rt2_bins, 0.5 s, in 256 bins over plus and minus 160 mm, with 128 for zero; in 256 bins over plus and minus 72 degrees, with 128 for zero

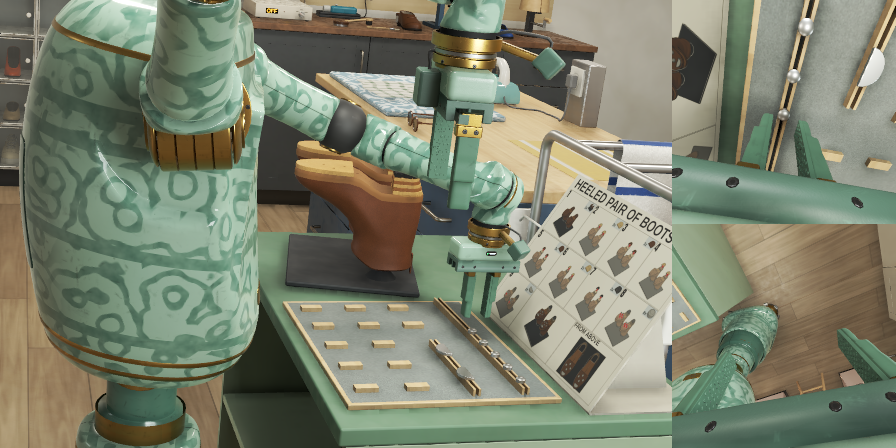R 319 -352 432, 0 0 -100, 0 -100 0, 110. L 528 270 64, -1 1 -100, -98 -19 1, 25. Base. Camera 84 -1454 702, 11 95 -28, 99 -8 10

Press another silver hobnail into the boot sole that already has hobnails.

0 128 128 128 128 128 128 0 127 129 111 128 128 128 197 128 128 128
